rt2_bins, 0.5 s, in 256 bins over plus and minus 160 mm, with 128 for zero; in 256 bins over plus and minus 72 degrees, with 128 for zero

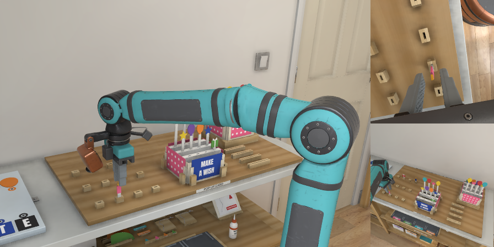R 581 31 90, 0 -1 -100, -92 40 0, 25. Base. Camera -136 785 654, 51 -78 -35, -83 -56 4

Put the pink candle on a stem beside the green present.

0 128 128 125 128 128 128 197 128 128 128
